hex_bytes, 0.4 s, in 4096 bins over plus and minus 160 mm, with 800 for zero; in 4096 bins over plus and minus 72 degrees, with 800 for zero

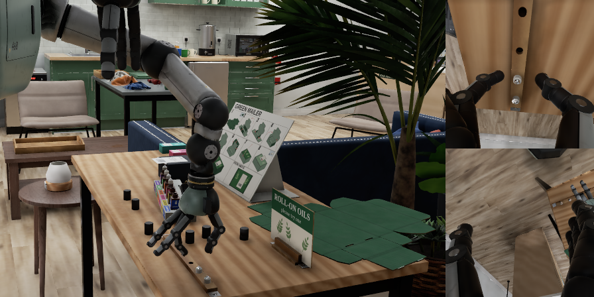R -162 68 851, 0 100 0, -5 0 100, 126, tips 0 -75 145, 23 74 147, 0 74 147, -23 74 147. L -42 508 1183, -4 100 -2, 92 4 39, 41, tips 0 30 145, 23 -102 129, 0 -29 147, -23 -100 132. Base. Camera 566, 1 22 97, 100 -3 0

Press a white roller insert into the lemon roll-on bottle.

8028077FD8008008000008008008008008008008008008008008008006C97CE8367FF8017F5AB5800800800800800800800800800800800800800800800
